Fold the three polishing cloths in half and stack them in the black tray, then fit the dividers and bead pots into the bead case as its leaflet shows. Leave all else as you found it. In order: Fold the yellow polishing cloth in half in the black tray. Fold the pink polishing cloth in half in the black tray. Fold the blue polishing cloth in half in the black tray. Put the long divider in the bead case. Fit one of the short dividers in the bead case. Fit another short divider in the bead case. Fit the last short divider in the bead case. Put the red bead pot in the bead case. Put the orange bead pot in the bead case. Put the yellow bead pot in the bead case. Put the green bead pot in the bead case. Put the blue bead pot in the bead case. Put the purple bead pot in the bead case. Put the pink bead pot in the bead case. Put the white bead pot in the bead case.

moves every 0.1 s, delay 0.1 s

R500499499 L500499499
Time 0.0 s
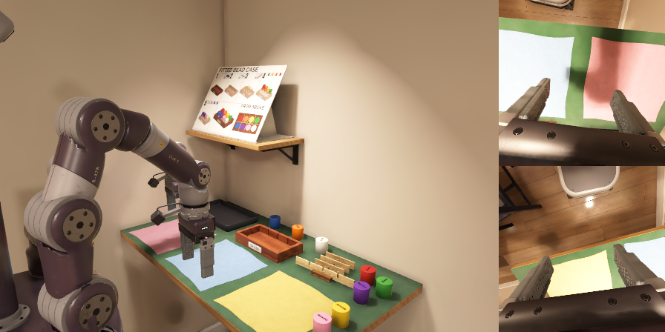C513 R468611452500600500443500582094e433518405 L436620552499600499443500582094e398528505

hold
B505500503
B519501511
R500500500 B535502521
B546502528
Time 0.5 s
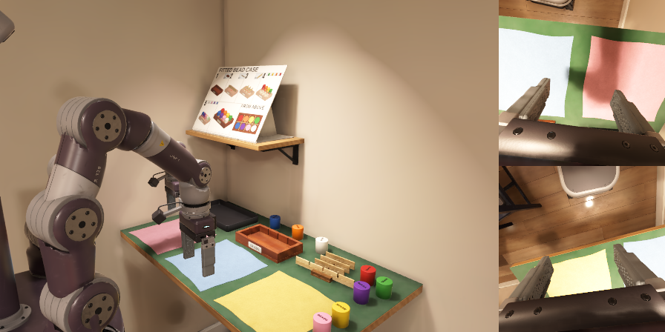C513 R469610454501600501442500582094e436518407 L436619554500600500442500582094e399529507

B548502530
B540502525
B525502516
hold
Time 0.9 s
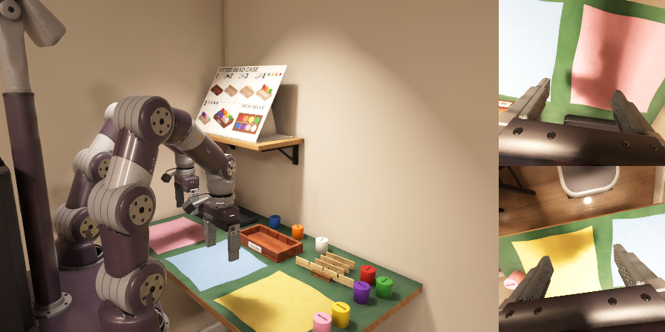C513 R483611474500600500436500577094e451518423 L442621570499600499436500577094e407529519

hold
hold
L501500500
hold
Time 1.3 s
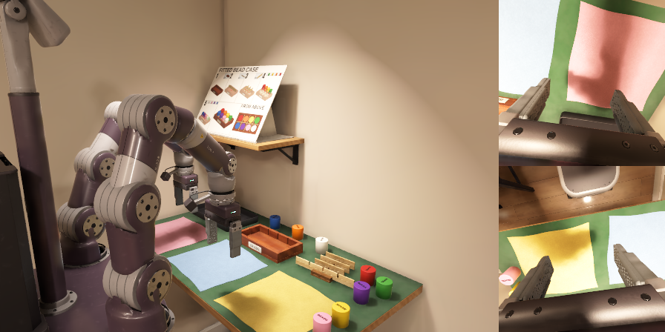C513 R482610475501600501435500576094e453518424 L440619571500600500435500576094e408528520

hold
hold
hold
R504501497500496500500 L505500492500496500500
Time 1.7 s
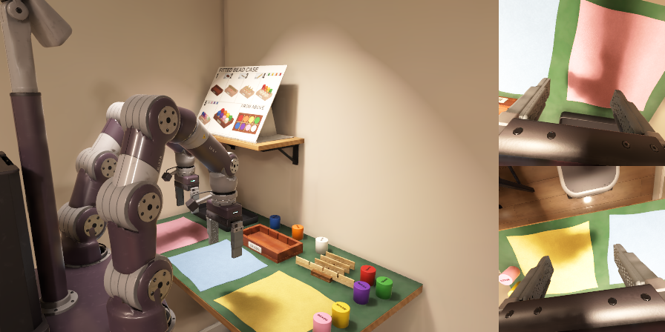C513 R483611476500600500435500576094e453518425 L441620572500600499435500576094e408528521

R509503496500492500495 L511502486500492500495
R513505494500489500500 L517503478500489500500
R515506492500486500496 L519503472500486500497
R517507491500484500500 L521503469500484500500
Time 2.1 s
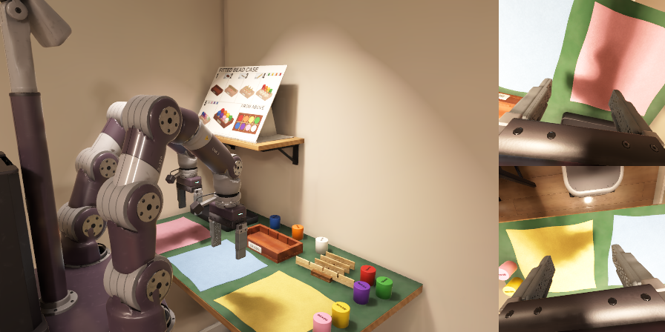C513 R486612474500600500428500569089e454519426 L445621567499600499428500569089e410528519

R518507491500484500497 L522503470500484499497
R518507492500484500500 L522503470500485499500
R517507492500484499497 L521503470500484499497
R517507492500484499500 L521503470499484500500
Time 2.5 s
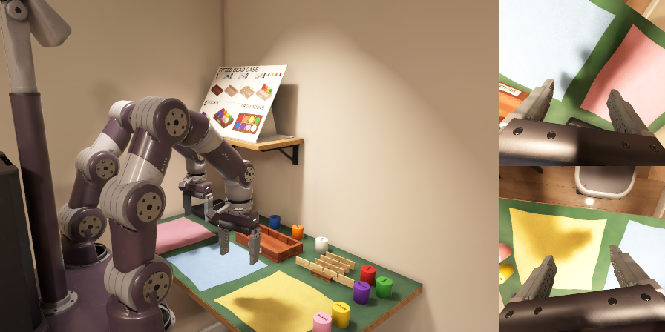C513 R493615471499600500414499551083e458520428 L454623554500600500414500551083e413527513

R517507492500485499496 L522504470499484500497
R517507492500485500500 L522504470499484499500
R517507492500484500497 L522504470500484499496
R517507492501484500500 L522503471500485499500
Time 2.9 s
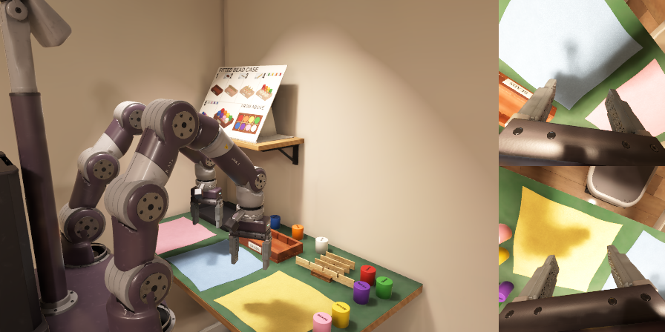C513 R501619468500600500405500530076e462521429 L463625542499600500404499530077e417527508

R517507492501484499497 L522503471500485499497
R517507492500484499500 L521503470499484499500
R517507492500484499497 L521504470499484500497
R517507492500485500500 L521504471499484500500
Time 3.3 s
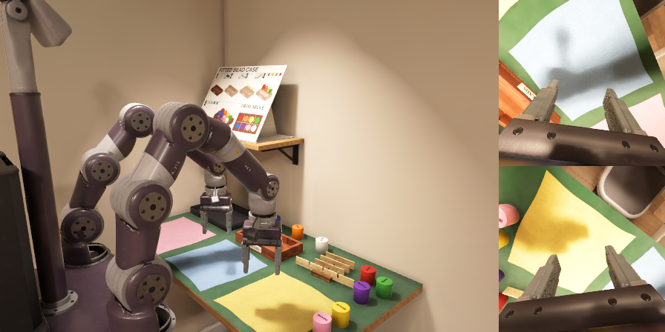C513 R508622465500600501400500507070e467523430 L473626530500600500400500507070e422528504

R517507492500485500497 L522503471500484499497
R517507492500484499500 L522503470500484499500
R517506492500484499497 L522503470500484499497
R516506492500484499500 L521504471499484499500
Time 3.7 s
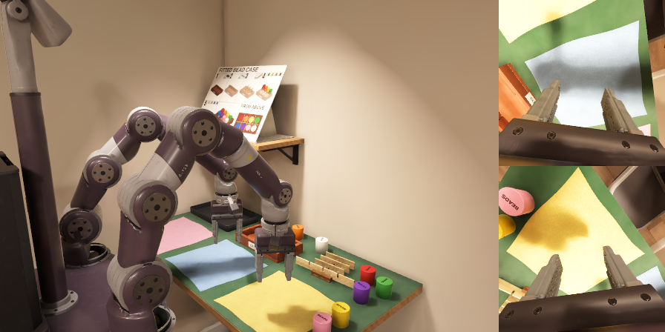C513 R516625462500600501401500484064e473525431 L482628518499600500401500484064e428531499

R517507493500484499497 L521504471499484499497
R517507493500484500500 L521503471500485499500
R517507492500485500497 L521503471500485499497
R516508492500485499500 L520505472499485500500
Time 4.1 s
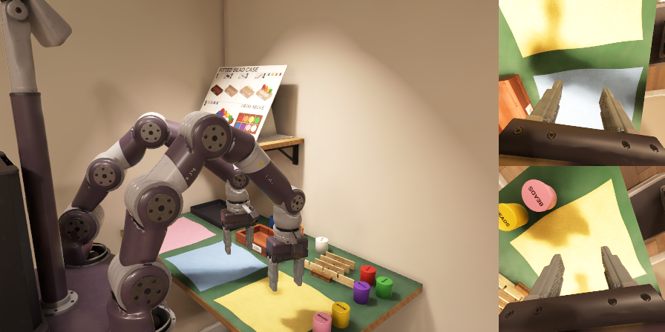C513 R524628459499600500408500461058e478528432 L492630506500600501408500462058e434534494

R515509493500485499497 L519507473499485500497
R513512495500487499500 L517511476500487499500
R511517495500489499500 L515515479500489499500
R507523496500492500500 L511523485500492499500
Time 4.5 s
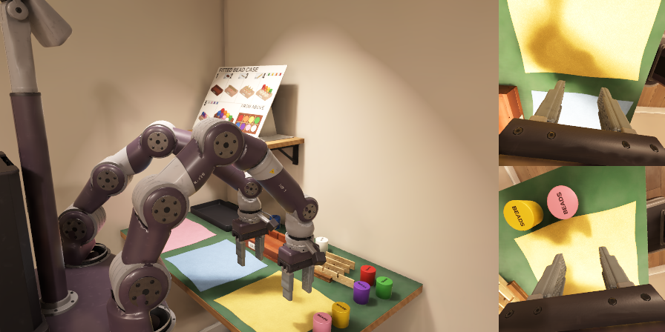C513 R531633456500600500418500443052e484531432 L500633495499600501418500443052e441540489

R505527497500495500500 L508528490499494499500
R502525499500497499500 L504526495
R500518499 L501519498500498500500
R499508500 L499510499
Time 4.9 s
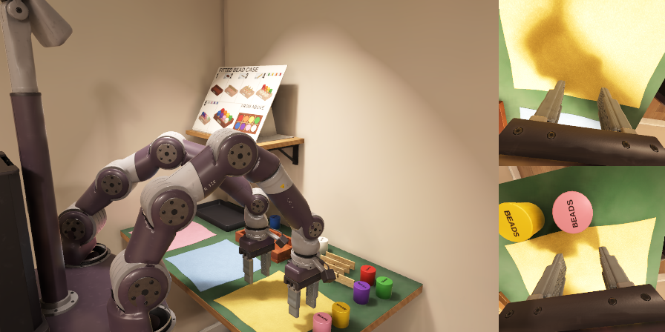C513 R534643455499600500424500436052e491537434 L504644490500600500423500436052e447547487

R499502500500500500500 L498502499500500499500
L498499500
hold
hold
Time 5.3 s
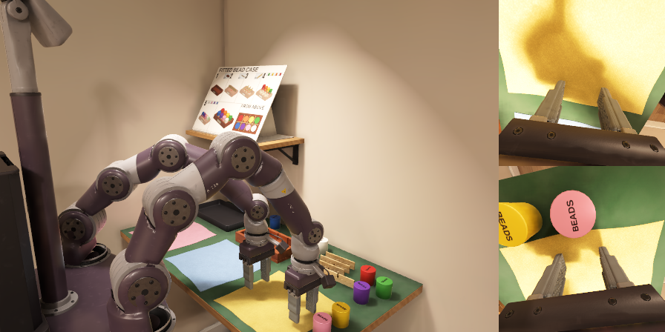C513 R534646455500600500424500435052e492538435 L504647489500600500424500435052e448548487

hold
R498498500
R497497500 L498498501
hold
hold
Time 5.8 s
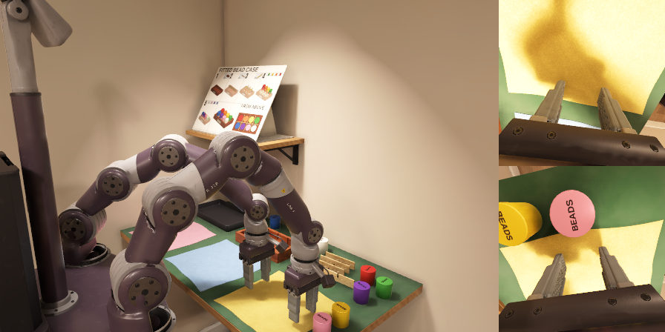C513 R533646455500600500424500435052e492538435 L504647489500600500424500435052e448548487

hold
R500504501 L499505500
R500509501 L499510500
R500510501 L499512500
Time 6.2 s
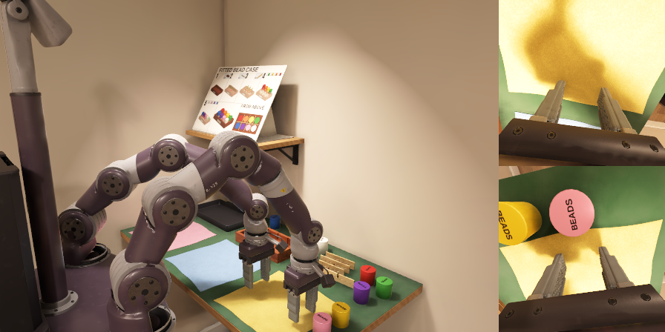C513 R533646455500600500424500435052e492538435 L504647490500600500424500435052e448548487

R500508501 L499510500
R499505500 L499507500
R499504500 L499504500
L499502500
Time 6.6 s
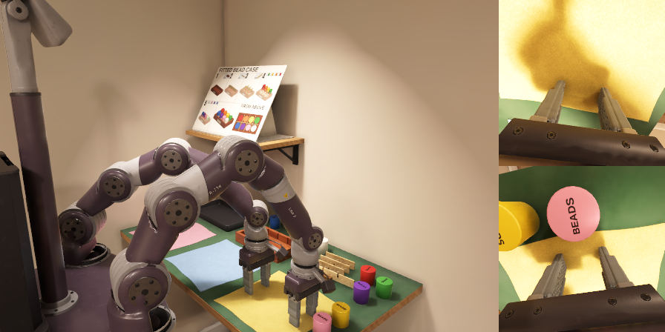C513 R534649456500600500424500435052e494540436 L504652490500600500424500435052e450551487

hold
hold
R499503500500500500492 L499501500500500500492
R499502500500500500490 L499501500500500500490
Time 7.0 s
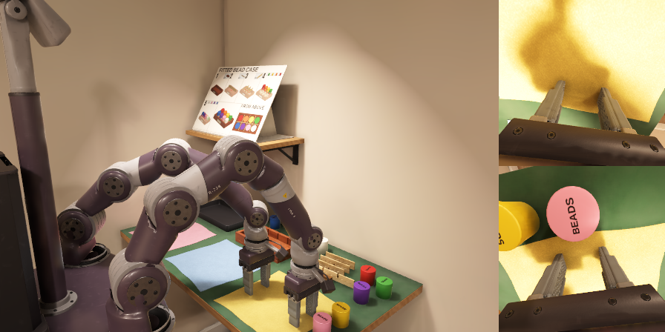C513 R534649456500600500424500435052e494540436 L504652490500600500424500435052e450551487

L500501500500500500496
R499502500500500501497
hold
R498502500500500500495 L499501500500500499494
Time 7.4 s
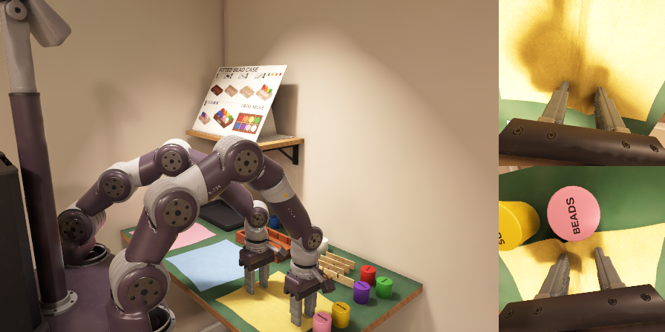C513 R534649456500600500424500435040e494540436 L504652489499600500424500435040e450551487

hold
hold
hold
R498502499500500501494 L499501500500500500494
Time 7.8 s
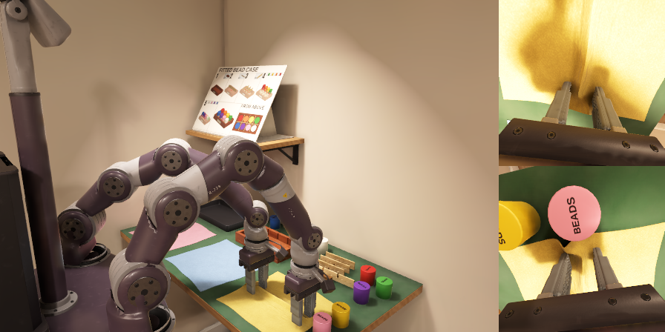C513 R534649456501600500424501435035e494540436 L504652489500600500424500435035e450551487

hold
hold
hold
R498502499500500500494 L500501501500500499495
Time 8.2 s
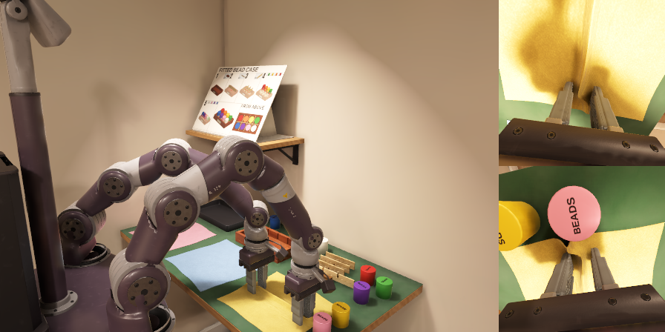C513 R534649456500600500424500435030e494540436 L504652489500600500424500435029e450551487

hold
hold
hold
R498502500500500501495 L499501500500500500494
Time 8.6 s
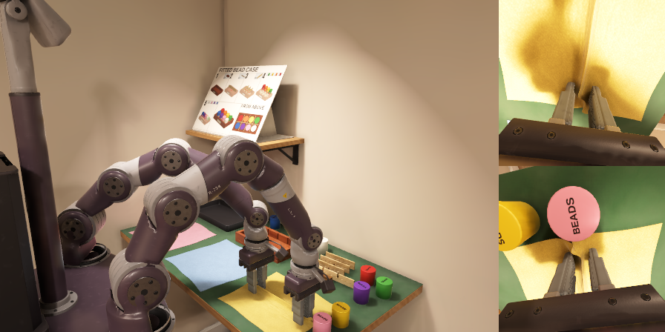C513 R534649456501600500424501435024e494540436 L504652489500600500424500435024e450551487

hold
hold
hold
R498502500500500500494 L499501500500500500495
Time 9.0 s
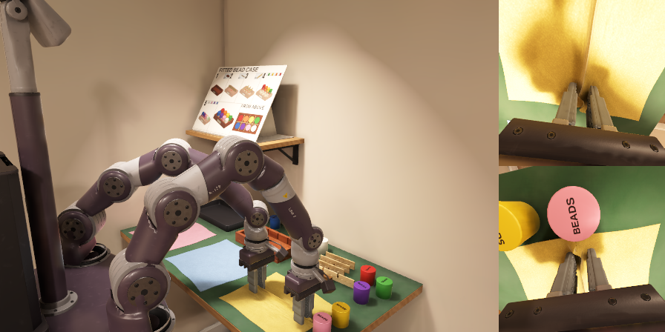C513 R534649456500600500424500435020e494540436 L504652489500600500424500435019e450551487

hold
hold
hold
R498502499500500500495 L499501500500500499495
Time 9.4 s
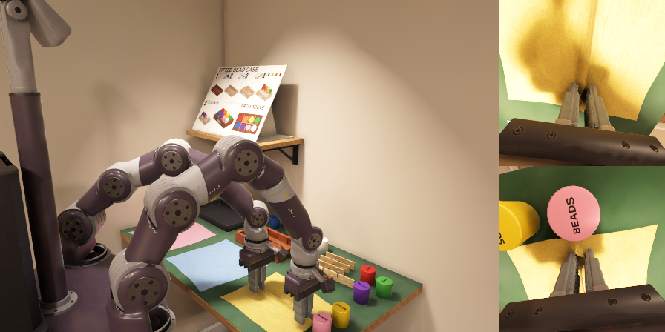C513 R534649456500600500424501435014e494540436 L504652489500600500424500435014e450551487

hold
L499501500500500500500
hold
R499502500500500501497 L499501501500500500497
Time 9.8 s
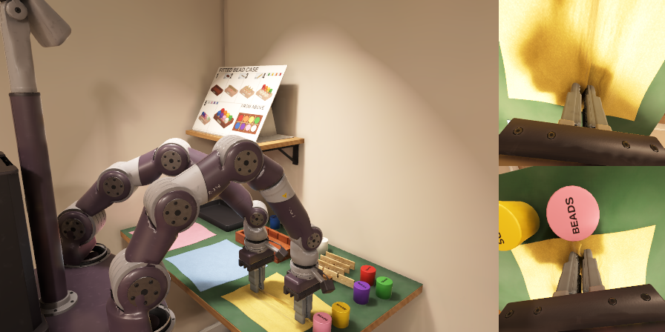C513 R534649456501600500424501435009e494540436 L504652489500600500424500435010e450551487

hold
R498502500500500500504
L499501500500500500503
R498502499500500500495 L499501500500500500495
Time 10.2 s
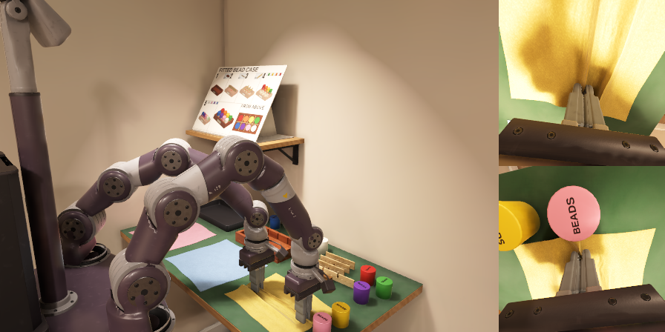C513 R534649456500600500424501435006e494540436 L504652489500600500424500435005e450551487

hold
hold
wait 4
R499498499 L498497501
R499493499500500500500 L498493501501500499500
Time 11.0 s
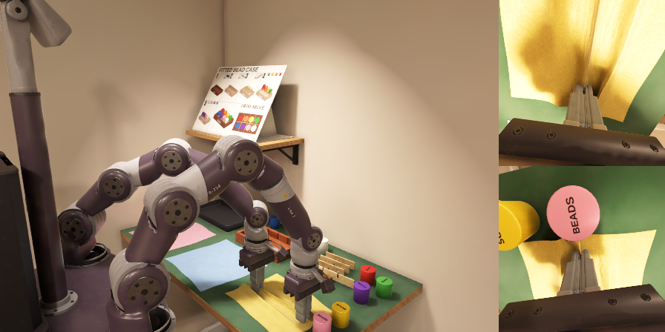C513 R534649456501600501424501435003e494540436 L504652489500600500424500435002e450551487

R499487500501500499500 L499487500
R499482500501500498500 L498483500502500499500
R499480500501500498500 L498481500502500498500
R499481500501500498500 L498481501
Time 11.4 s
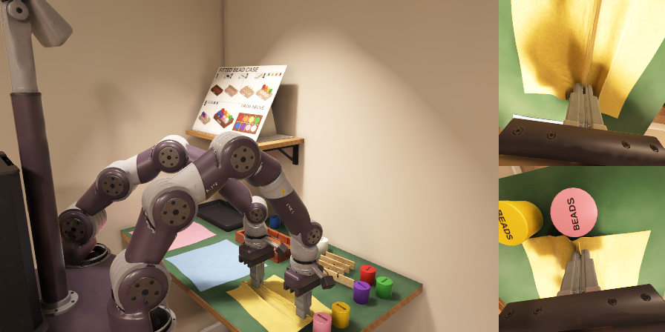C513 R534645456502600502424502435002e491537435 L504648489502600502424502435002e448548487

R500480500502500497500 L499481501502500498500
R500479500503500497500 L499480501503500497500
R499478500503500496500 L498478500504500496500
R499477500504500495500 L498477500504500495500
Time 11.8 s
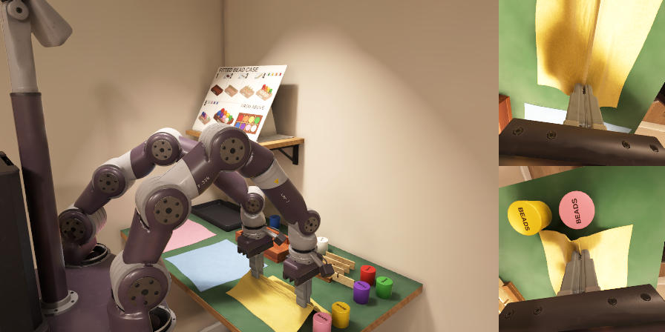C513 R534637456505600505424507435002e486533432 L504640490505600504424507435002e444543486

R500476500505500494500 L498477501505500494500
R500475501505500493500 L499476502506500494500
R499475501505500493500 L498476502506500494500
R499475502505500493500 L498476502506500494500
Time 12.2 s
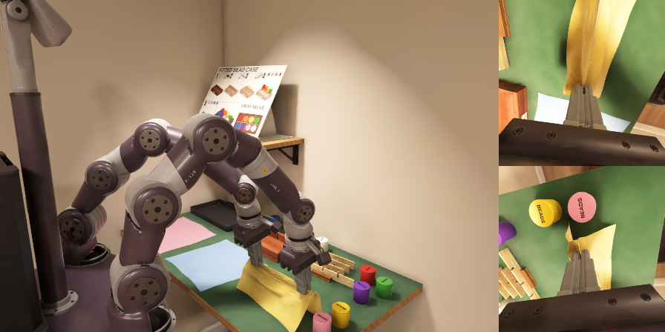C513 R534628456513599512425517436002e479527428 L504630490513598511425517436002e437536484

R498476504505500493500 L496476505506500494500
R496477507505500493500 L494477508506500494500
R492479513505500493500 L491480514505500494500
R490481519506500493500 L488482519505500494500
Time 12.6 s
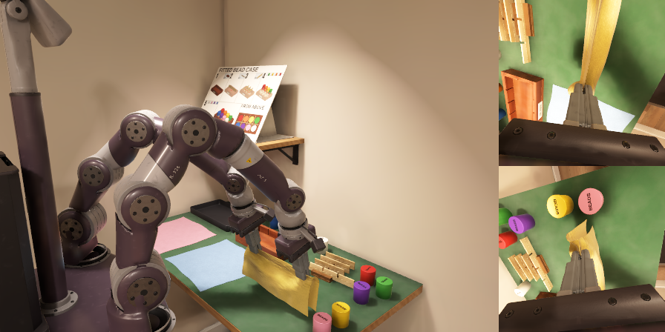C513 R533618458522596519427529438002e470523424 L503621491522596519427529438002e430531483

R487483524506500494500 L485484525506500494500
R484485527505500494500 L483486528506499494500
R482487530504500494500 L482489530505499495500
R481490532504500494500 L480490532505499495500
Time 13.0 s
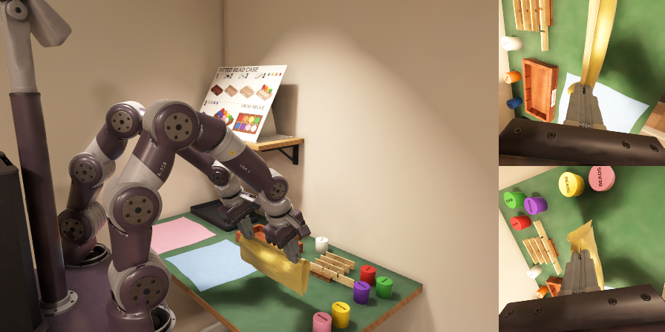C513 R528612467530592526430540440002e462520422 L498614501531592525430540441002e420525485

R480493534504500495500 L479493534505500496500
R479496535504500496500 L479496535504500497500
R479498536504500497500 L479497536504499497500
R478499536503500497500 L478498537504499497500
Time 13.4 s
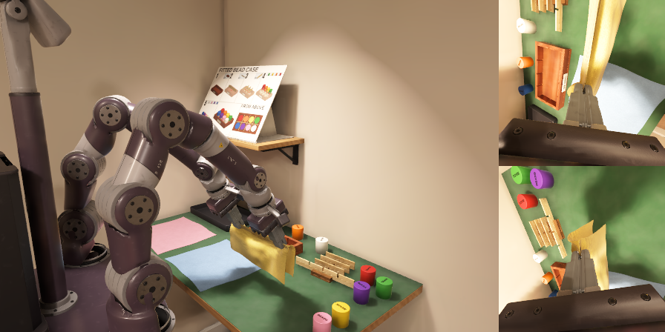C513 R520609480536588531433547443002e458520424 L490611514537588530433548443002e412522488

R477499536503500497500 L477499536504499497500
R477499536503499496500 L478499537503499498500
R478500536503499497500 L478499537503500498500
R478500536503500497500 L478499537504500497500
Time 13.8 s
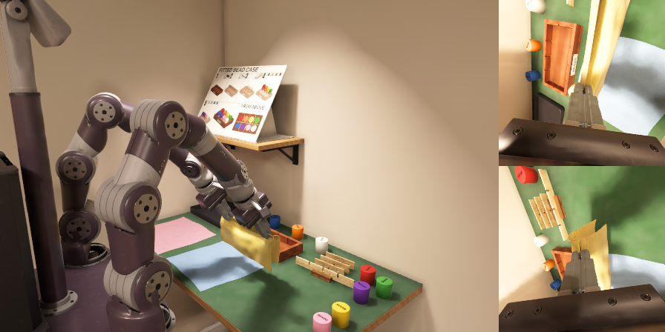C513 R511608495540585534435553445003e456521429 L481611529541585534435553445002e405520491

R478500536503500497500 L478498536504499497500
R478500535503500497500 L478498536503499498500
R480500533503500497500 L480498534503499498500
R481500531502500497500 L481498531503500497500
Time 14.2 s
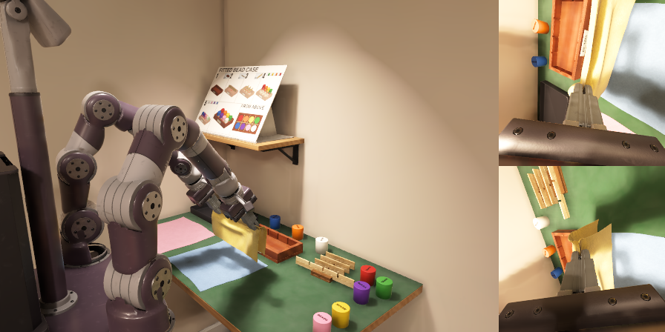C513 R502608510544582537438558447003e455524436 L473611544544582537438557447002e401519495

R484500525502500497500 L484498526
R488500519 L488497521502500499500
R492500513 L491497515502500499500
R495499506
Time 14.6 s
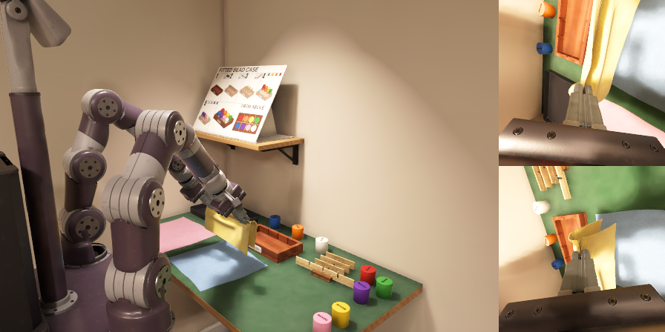C513 R496609521547579539439561449003e453527442 L467611555546579540440561449002e401518498

hold
R499499499501500499500
L499499500
R500499499
